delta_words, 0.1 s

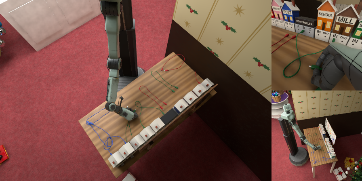R -73 1486 405, 34 87 35, 71 0 -70, 1, tips 22 40 128, 24 69 130, 7 52 89, -13 48 79. Base. Camera 1485, -4 92 38, 100 4 0

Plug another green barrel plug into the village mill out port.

R close 1t502518491i503483491m501500496r500500496 B500500500
